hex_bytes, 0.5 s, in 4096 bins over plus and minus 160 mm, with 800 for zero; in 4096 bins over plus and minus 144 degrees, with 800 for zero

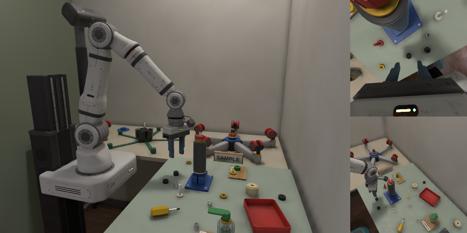R 2 364 934, 0 100 0, -72 0 -70, 47. Camera 465, 0 22 98, 100 1 0

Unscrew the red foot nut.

8767E54A4800802A5F92C
